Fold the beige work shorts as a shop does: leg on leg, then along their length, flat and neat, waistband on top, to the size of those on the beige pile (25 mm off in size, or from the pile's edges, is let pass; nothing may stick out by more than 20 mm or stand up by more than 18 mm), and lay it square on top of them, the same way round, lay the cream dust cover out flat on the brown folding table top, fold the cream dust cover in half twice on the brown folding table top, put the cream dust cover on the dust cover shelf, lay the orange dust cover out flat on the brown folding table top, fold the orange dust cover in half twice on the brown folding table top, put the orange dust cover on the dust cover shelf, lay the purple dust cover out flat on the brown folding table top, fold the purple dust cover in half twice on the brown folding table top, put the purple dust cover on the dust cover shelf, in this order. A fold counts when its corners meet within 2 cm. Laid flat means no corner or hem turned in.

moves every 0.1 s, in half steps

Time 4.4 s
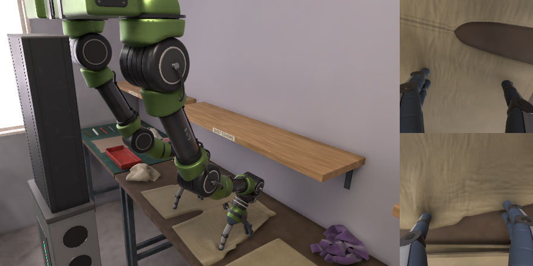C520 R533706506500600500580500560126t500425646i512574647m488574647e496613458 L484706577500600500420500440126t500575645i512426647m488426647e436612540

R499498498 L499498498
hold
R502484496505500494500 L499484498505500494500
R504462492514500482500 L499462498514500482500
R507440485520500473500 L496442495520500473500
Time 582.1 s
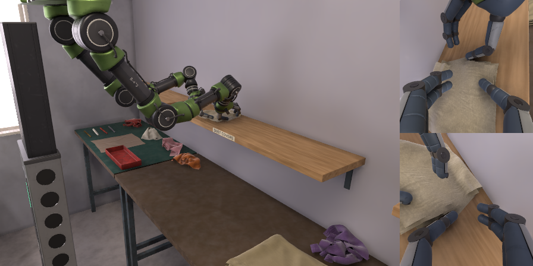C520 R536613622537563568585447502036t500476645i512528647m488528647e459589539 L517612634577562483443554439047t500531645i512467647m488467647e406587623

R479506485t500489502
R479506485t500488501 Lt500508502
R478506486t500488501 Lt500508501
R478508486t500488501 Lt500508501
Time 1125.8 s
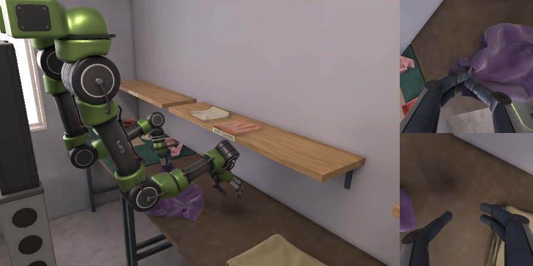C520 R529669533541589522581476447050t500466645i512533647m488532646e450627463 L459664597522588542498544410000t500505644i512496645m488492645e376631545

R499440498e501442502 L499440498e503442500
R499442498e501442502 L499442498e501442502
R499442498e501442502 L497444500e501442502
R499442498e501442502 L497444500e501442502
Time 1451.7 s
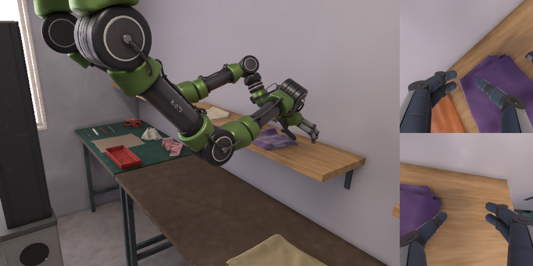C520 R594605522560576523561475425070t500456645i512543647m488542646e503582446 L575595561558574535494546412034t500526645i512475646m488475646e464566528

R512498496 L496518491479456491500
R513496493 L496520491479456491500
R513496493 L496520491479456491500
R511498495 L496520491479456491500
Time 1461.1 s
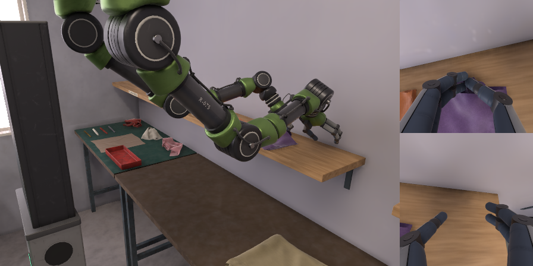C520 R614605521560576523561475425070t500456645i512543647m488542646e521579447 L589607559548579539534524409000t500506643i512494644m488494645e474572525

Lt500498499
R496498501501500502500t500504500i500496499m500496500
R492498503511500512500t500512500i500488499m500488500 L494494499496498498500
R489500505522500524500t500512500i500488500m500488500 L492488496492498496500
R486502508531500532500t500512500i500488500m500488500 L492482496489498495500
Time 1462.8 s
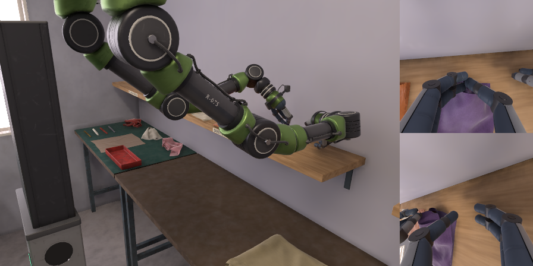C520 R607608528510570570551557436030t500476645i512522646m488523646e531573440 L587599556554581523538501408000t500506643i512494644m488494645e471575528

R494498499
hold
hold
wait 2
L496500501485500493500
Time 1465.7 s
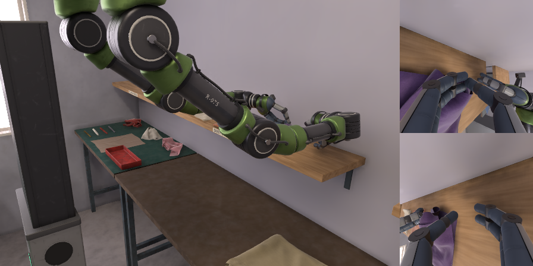C520 R606608528510570571551557436030t500476645i512522646m488523647e531573440 L587601557575555463527424441000t500506643i512494644m488494645e467572541

hold
L499500496515502507500
L501502494528502512500
L504504495541502515500
L504506495545500517500
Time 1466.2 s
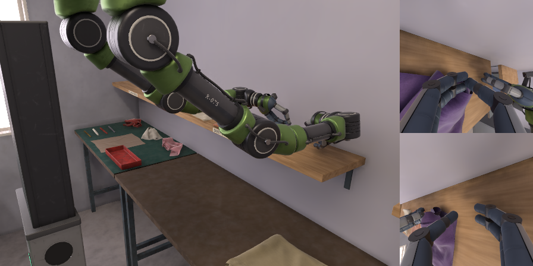C520 R606608528510570571551557436030t500476645i512522646m488523647e531573440 L588602556572562469530432433000t500506643i512494644m488494645e468572540

L505504494547500518500
L505506496548500519500
L506506495548502519500
L505506496548502519500
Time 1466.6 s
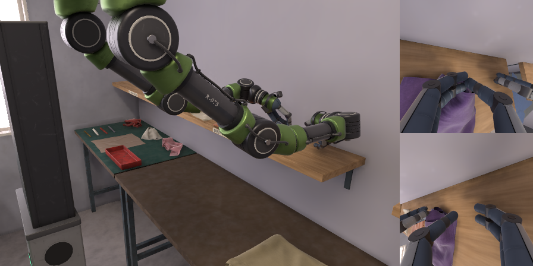C520 R606608528510570571551557436030t500476645i512522646m488523647e531573440 L589604556566574487535455418000t500506643i512494644m488494645e469572536

L505506496548500519500
L505506496546500519500
L502510496535500514500
L500512497523500508500t500499500
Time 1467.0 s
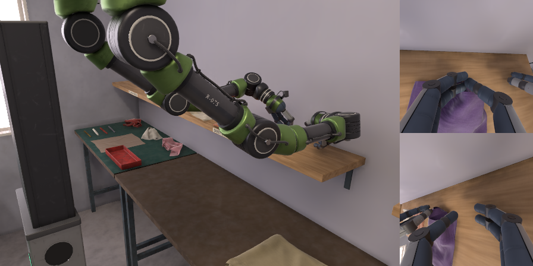C520 R606608528510570571551557436030t500476645i512522646m488523647e531573440 L590605556558581506538479410000t500506643i512494644m488494645e472572532

L500516497514500505500
L499518498508500501500
L500518500508500501500i500501500
L500518500
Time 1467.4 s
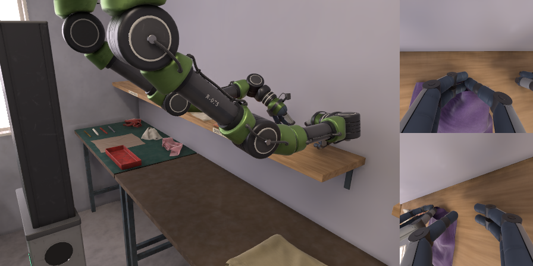C520 R606608528510570571551557436030t500476645i512522646m488523647e531573440 L590608556556582511538486409000t500506643i512494645m488494645e472572531

L499516498507500500500
L499516498
L493514497506500501500
L490508500
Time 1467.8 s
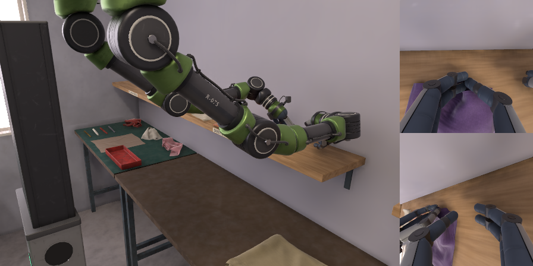C520 R606608528510570571551557436030t500476645i512522646m488523647e531573440 L591611556556582514538489408000t500506643i512495645m488494645e472572530

L488504501
L487502502t500498499
L484502502
L484504502
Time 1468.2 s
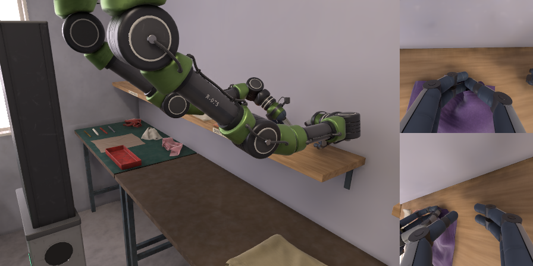C520 R606608528510570571551557436030t500476645i512522646m488523647e531573440 L589612557556582514538490408000t500506643i512495645m488494645e471573530

L484504502
L484504502
L484500502
L484500502
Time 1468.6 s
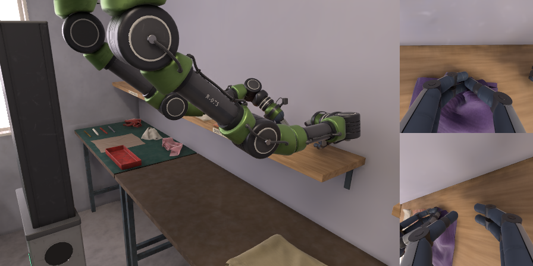C520 R606608528510570571551557436030t500476645i512522646m488523647e531573440 L587613557556582514538490408000t500505643i512495645m488494645e470575530

L483498500
L483498500
L483498500
L482498503
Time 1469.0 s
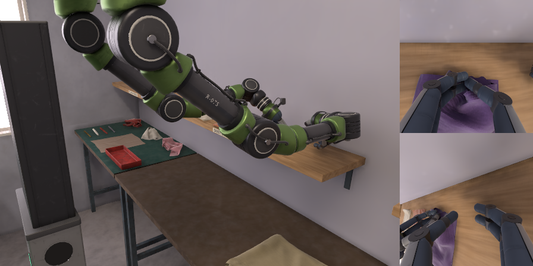C520 R606608528510570571551557436030t500476645i512522646m488523647e531573440 L585613557556582514538490408000t500505643i512495645m488494645e468577530

L482498503
L483498500
hold
L492498499
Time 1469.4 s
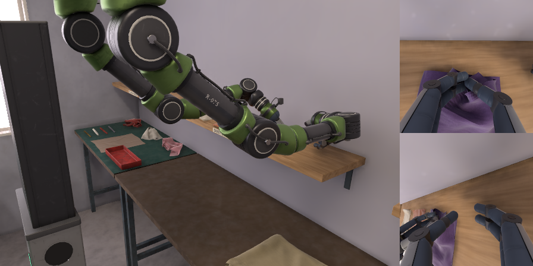C520 R606608528510570571551557436030t500476645i512522646m488523647e531573440 L583613557556582514538490408000t500505643i512495645m488494645e466579529

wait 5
L497498500
hold
hold
L500492500
L502486499
L505482496
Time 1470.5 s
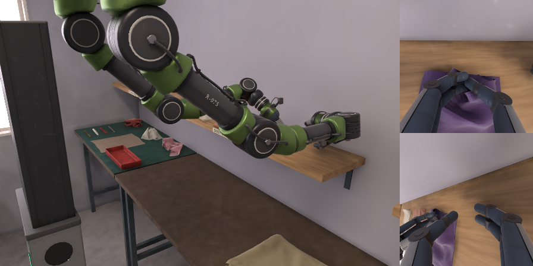C520 R606608528510570571551557436030t500476645i512522646m488523647e531573440 L583612557556582514538490408000t500505643i512495645m488494645e466579529

L506480495
L509486496
L511492495
L514496495
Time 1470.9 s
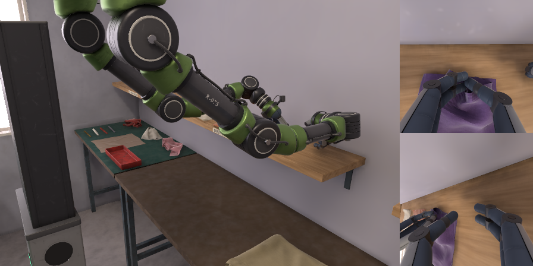C520 R606608528510570571551557436030t500476645i512522646m488523647e531573440 L585610557556582514538490408000t500505643i512495645m488494645e468577530

L515498494
L515498494
L513500493
L508500494
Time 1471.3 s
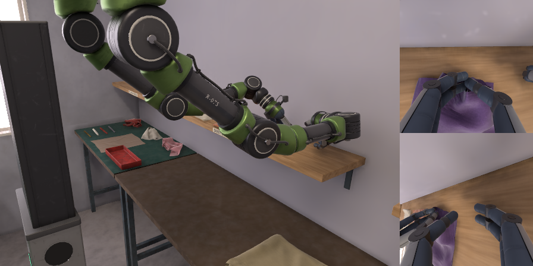C520 R606608528510570571551557436030t500476645i512522646m488523647e531573440 L588610556556582514538490408000t500505643i512495645m488494645e470575530

hold
hold
hold
hold
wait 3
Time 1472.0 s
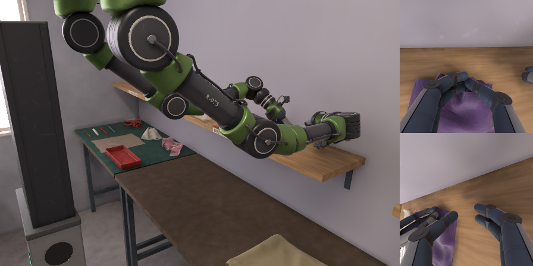C520 R606608528510570571551557436030t500476645i512522646m488523647e531573440 L589611556556582514538490408000t500505643i512495645m488494645e471574529

hold
hold
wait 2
R480498492
R465498483
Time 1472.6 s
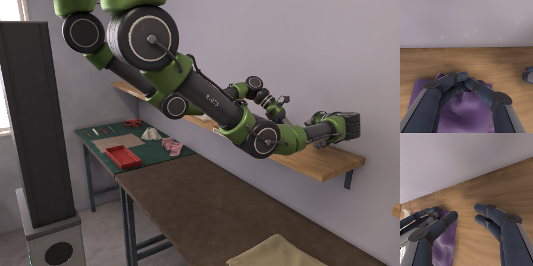C520 R606608528510570571551557436030t500476645i512522646m488523647e531574440 L589611556556582514538490408000t500505643i512495645m488494645e471574529

R451498476
R450496475
R462496481
R477498489
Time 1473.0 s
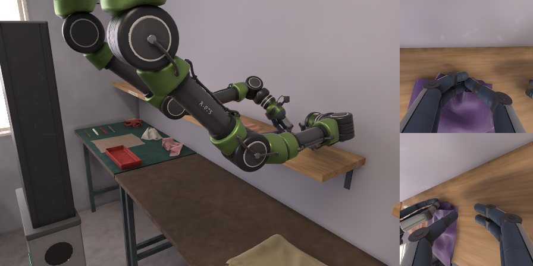C520 R599608524510570571551557436030t500476645i512522646m488523647e524582436 L589611555556582514538490408000t500505643i512495645m488494645e471574529

hold
hold
hold
hold
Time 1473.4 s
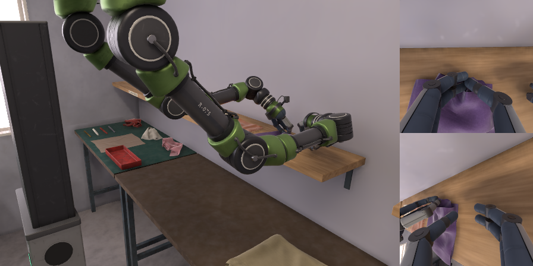C520 R598608524510570571551557436030t500476645i512522646m488523647e523582436 L589611556556582514538490408000t500505643i512495645m488494645e471574529

L497500500
L496502501
L497506502
L495506504
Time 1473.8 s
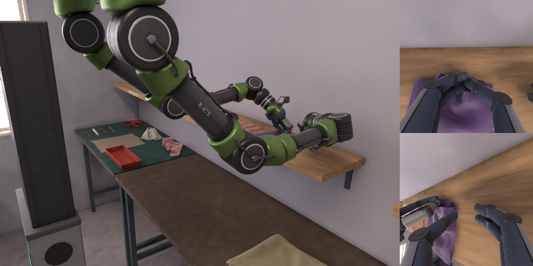C520 R598608524510570571551557436030t500476645i512522646m488523647e523582436 L589611556556582514538490408000t500505643i512495645m488494645e471574530

L497504502
hold
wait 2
Lt500499500
Lt500505501i500495501m500496501
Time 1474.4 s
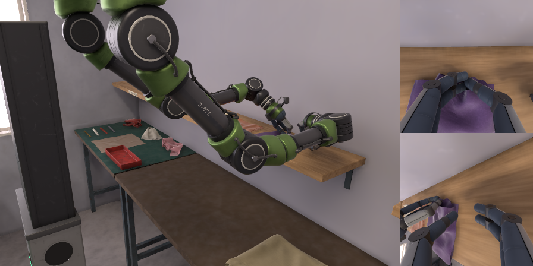C520 R598608524510570571551557436030t500476645i512522646m488523647e523582436 L589612556556582514538490408000t500506643i512495645m488494645e471574530

Lt500517502i500484502m500485501
Lt500524502i500478502m500478501
Lt500521501i500480501m500480501
hold
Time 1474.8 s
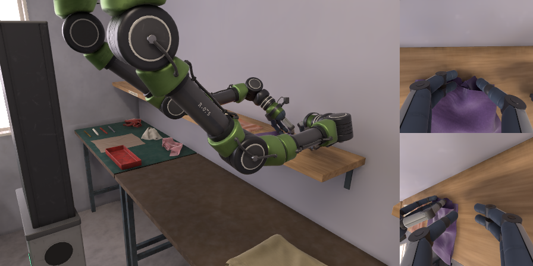C520 R598608524510570571551557436030t500476645i512522646m488523647e523582436 L589612556556582514538490408039t500529645i512473647m488473647e471574530

Lt500505500
hold
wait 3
L497488500
L497478500
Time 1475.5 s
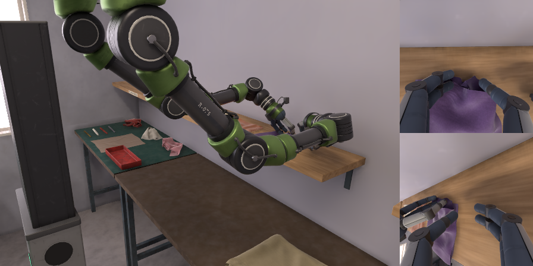C520 R598608524510570571551557436030t500476645i512522646m488523647e523582436 L589612556556582514538490408045t500532645i512470647m488470647e471574530

L498468501
L498464501
L498464501
L496464501
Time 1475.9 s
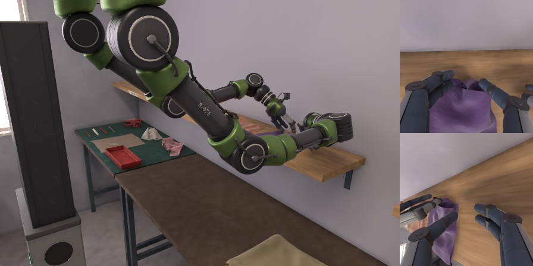C520 R598608524510570571551557436030t500476645i512522646m488523647e523582436 L589607556556582514538490408045t500532645i512470647m488470647e471573530

L477468502503500500500
L456470504507500503500
L437472506510500503500
L431470508511500505500
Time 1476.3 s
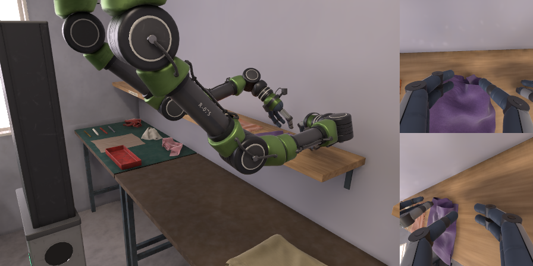C520 R598608524510570571551557436030t500476645i512522646m488523647e523582436 L584602557555582517538493408045t500532645i512470647m488470647e469576529

L429472507511498505500
L430474506511498505500
L449480505508500504500
L470488502505500504500
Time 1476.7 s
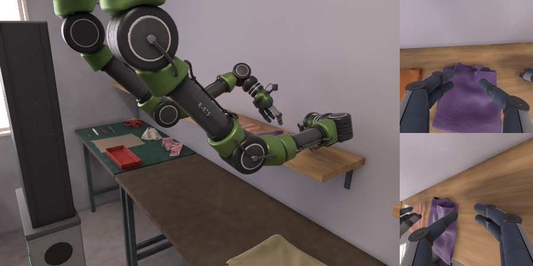C520 R598608524510570571551557436030t500476645i512522646m488523647e523582436 L574598558554582521539499408045t500532645i512470647m488470647e463582528

hold
L494498499
hold
hold
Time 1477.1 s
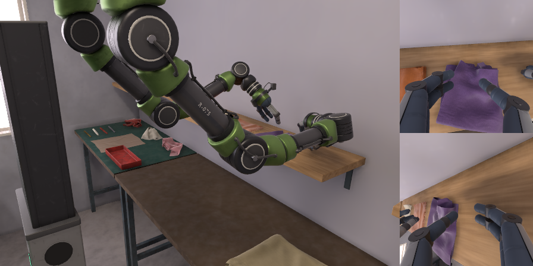C520 R598608524510570571551557436030t500476645i512522646m488523647e523582436 L573598558553582522539500408045t500532645i512470647m488470647e462582528

R496494505490500490500t500495500i500505500m500505500 L495500511504500502500
R497490512480500480500t500487500i500513500m500513500 L496502522507500503500
R497486520472500471500t500481500i500520500m500519500 L496504532511500505500
R499486523469500468500i500516500 L494504536512500503500
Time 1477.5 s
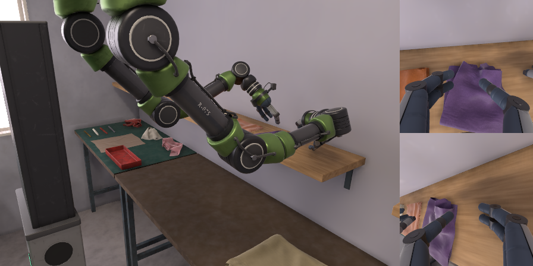C520 R598607525515574565555548432052t500465645i512533647m488534647e522582438 L573598561552582525539503408045t500532645i512470647m488470647e463582529

R499484523468502466500t500491500 L495506538514500505500
R499484523470502465500 L495504538514500505500
R499484523470502465500m500502500 L497504537514500505500
R498486521470502465500 L496504535512500506500
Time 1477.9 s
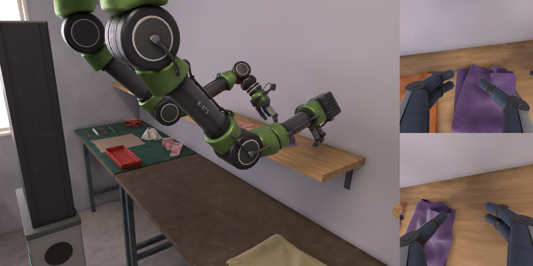C520 R599606529530580552562525425070t500456645i512543646m488542647e520582442 L572599567549581530538511408045t500532645i512470647m488470647e464580530

R498486521468502466500 L496504535512500506500
R498486521468502466500 L494504536512500506500
R499486523468500466500 L495506538514500505500
R499486523468500466500 L497504537514500505500
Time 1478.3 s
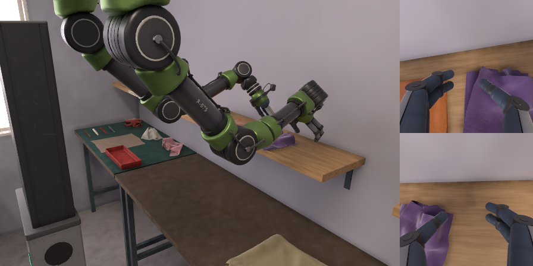C520 R600604532545581538563501423070t500456645i512543646m488543647e518581447 L572600573547581536538518409045t500532645i512470647m488470647e465579532

R499486523468502466500 L497504537514500505500
R499488523469502468500 L497506534512500503500
R498494524478502476500 L500512527510500503500
R499502523 L506520518
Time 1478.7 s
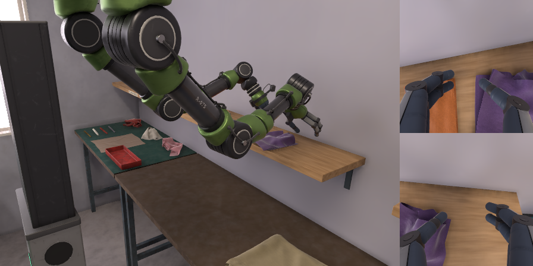C520 R601602535559577524561477424070t500456645i512543646m488543647e516579453 L572602579545579541537525411045t500532645i512470647m488470647e466577533

R499508523495500494500 L509526513
R499512523 L511528509
R499514523 L513528508
R500514520 L512528506
